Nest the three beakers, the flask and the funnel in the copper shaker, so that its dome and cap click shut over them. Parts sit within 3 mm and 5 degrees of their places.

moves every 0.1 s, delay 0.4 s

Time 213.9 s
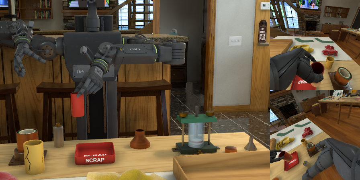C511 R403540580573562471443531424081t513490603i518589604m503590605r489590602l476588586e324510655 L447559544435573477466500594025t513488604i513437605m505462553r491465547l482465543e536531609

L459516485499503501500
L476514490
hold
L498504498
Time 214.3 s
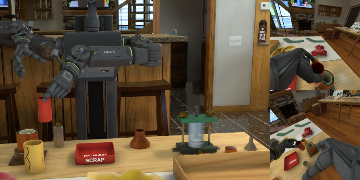C511 R403540580573562471443531424081t513490603i518589604m503590605r489590602l476588586e324510655 L419562534434573484475499597025t513488604i513437605m505462553r491465547l482465543e506532601

hold
hold
hold
hold
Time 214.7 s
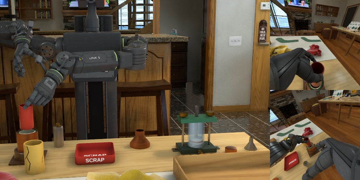C511 R403540580573562471443531424081t513490603i518589604m503590605r489590602l476588586e324510655 L410567531433573485477499597025t513488604i513437605m505462553r491465547l482465543e498535601

L502499501
hold
L502499501
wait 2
L501500501
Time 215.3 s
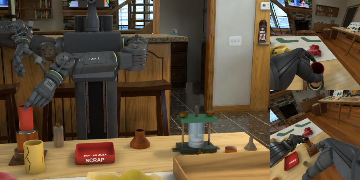C511 R403540580573562471443531424081t513490603i518589604m503590605r489590602l476588586e324510655 L410567530433572484477500597025t513488604i513437605m505462553r491465547l482465543e498535601

L501502502501500499500
L501505502
L501509502t502483497r500499499
L501514501
L501518501
L501522501e498510502
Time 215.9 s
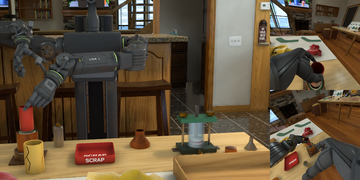C511 R403540580573562471443531424081t513490603i518589604m503590605r489590602l476588586e324510655 L410567530433573485477499597025t513488604i513437605m505462553r491465547l482465543e498535601

L501524501e497510502
L501524501
L501523501
L501521501
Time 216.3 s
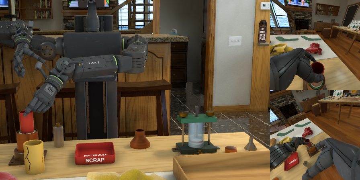C511 R403540580573562471443531424081t513490603i518589604m503590605r489590602l476588586e324510655 L410572530433573485477499597025t513488604i513437605m505462553r491464547l482465542e498538602

L501519502
L501512501
hold
L501501501
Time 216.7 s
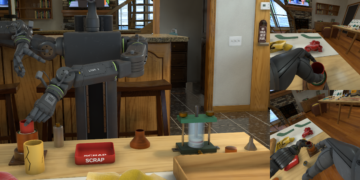C511 R403540580573562471443531424081t513490603i518589604m503590605r489590602l476588586e324510655 L410581530433573485477499597025t513488604i513437605m505462553r491464547l482465542e497541602

hold
hold
L501500502t501491499i501509499
L501501501t500499500i500501500
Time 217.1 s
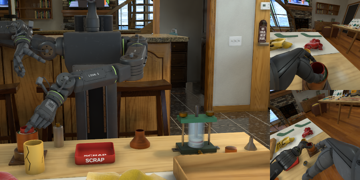C511 R403540580573562471443531424081t513490603i518589604m503590605r489590602l476588586e324510655 L410585530433573485477499597025t513488604i513437605m505462553r491464547l482465542e496544603

Lt500501500i500499500
L501499501t500502500i500499500
L502491503t500502500i500498500
L504484506t500503500i500498500
L513481517t500505500i500493500m500501503r500501503l500501503
L523484530500500501500t500504500i500493500m500500505l500501502e540494499
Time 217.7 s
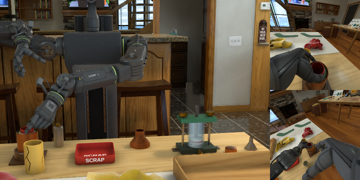C511 R403540580573562471443531424081t513490603i518589604m503590605r489590602l476588586e324510655 L410586530433573485477499597028t513490604i513435605m505462553r491464547l482465542e496545603

L533491543t500502500m500500505r500502506l501502505e552499502
L539499551499501502500m500500505r500501503l500501502e559504507
L541506554m500501504l501502503e559509512
L539510553m500501504r500500502l501501502e553512515
